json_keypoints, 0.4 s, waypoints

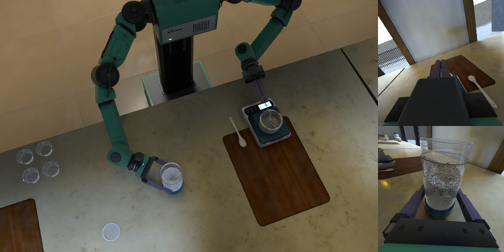R 653 -250 60, 65 72 -24, 74 -67 0, 74. L 497 171 166, 100 -8 1, -7 -97 -25, 2. Camera 1028 -318 1363, -40 14 -91, 33 94 0
{"right": {"points": [575.3, -336.7, 89.5, 618.1, -218.7, 60.6, 688.0, -281.4, 60.3]}, "left": {"points": [377.4, 180.8, 164.2, 496.2, 160.6, 163.1, 497.9, 182.0, 168.6]}}

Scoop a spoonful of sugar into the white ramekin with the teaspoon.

{"right": {"points": [575.5, -336.5, 89.5, 620.5, -220.5, 60.5, 685.8, -279.1, 60.1]}, "left": {"points": [369.5, 199.5, 154.9, 483.6, 162.1, 163.9, 487.0, 180.0, 172.7]}}
